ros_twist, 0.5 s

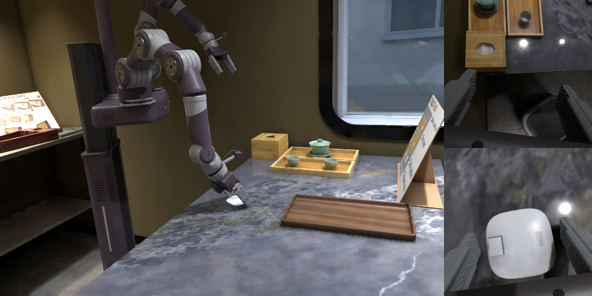R 391 -373 20, 49 28 -83, 49 -87 0, 94. L 419 182 418, 42 -38 -82, -67 -74 0, 94. Base. Camera 298 -1501 503, 4 96 -26, 100 -6 -8

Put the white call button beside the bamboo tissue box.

right_twist: {linear: {x: 0.000, y: 0.000, z: -0.001}, angular: {x: 0.00, y: 0.00, z: 0.00}}
right_gripper: {position: 0.069}
left_twist: {linear: {x: 0.000, y: 0.000, z: 0.000}, angular: {x: 0.00, y: 0.00, z: 0.00}}
left_gripper: {position: 0.094}
cmd_vel: {linear: {x: 0.000, y: 0.000}, angular: {z: 0.000}}
